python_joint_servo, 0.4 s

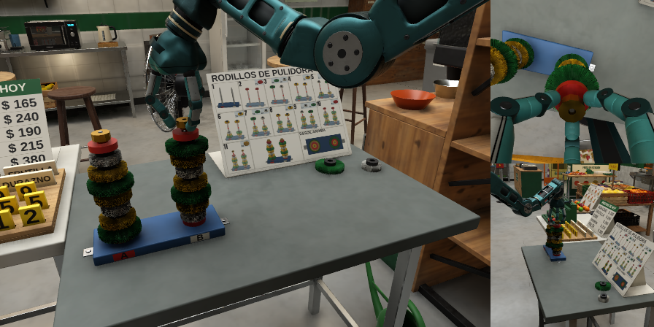R joints -2 45 73 25 -86 144, 644 61 249, 0 -1 -100, -73 -69 1, 32, tips 0 -25 152, 21 12 152, -21 12 152. Torso joints 834. Base. Camera 150 472 452, 58 -69 -42, -77 -64 -2
arm.servo_j([-0.028, 0.780, 1.271, 0.439, -1.503, 2.505])
arm.gripper.move(0.032)
arm.move_thumb(0.000, -0.025, 0.152)
arm.move_index(0.021, 0.012, 0.152)
arm.move_middle(-0.021, 0.012, 0.152)
torso.move(0.834)
base.move(0.000, 0.000, 0.000)

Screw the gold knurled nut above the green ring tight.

arm.servo_j([0.005, 0.845, 1.135, 0.616, -1.614, 2.174])
arm.gripper.move(0.037)
arm.move_thumb(0.000, -0.027, 0.152)
arm.move_index(0.023, 0.013, 0.152)
arm.move_middle(-0.024, 0.013, 0.152)
